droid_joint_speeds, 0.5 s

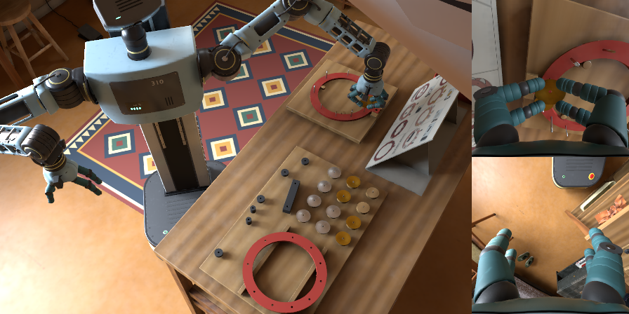R joints 89 71 -69 132 103 -105 -28, 356 -239 216, 0 0 -100, 0 100 0, 112, tips 19 -66 131, 19 66 131, -19 66 131, -19 -66 131. L joints 55 128 -97 82 121 -59 1, 97 706 65, 1 0 -100, -54 -84 0, 13, tips 19 14 109, 19 -15 109, -19 -15 109, -19 15 109. Torso joints 637. Base. Camera 1079 186 1248, -58 3 -81, 15 99 -7

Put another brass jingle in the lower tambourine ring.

[0.00, 0.00, 0.00, 0.00, 0.00, 0.00, 0.00, 0.00, 0.000, 0.000, 0.000, 0.000, 0.000, 0.000, 0.000, 0.000, 0.000, 0.000, 0.000, 0.000, 0.03, -0.05, -0.07, -0.03, 0.00, 0.06, -0.01, 1.00, 0.000, 0.000, 0.000, 0.000, 0.000, 0.000, 0.000, 0.000, 0.000, 0.000, 0.000, 0.000, 0.000, 0.000, 0.000, 0.000]
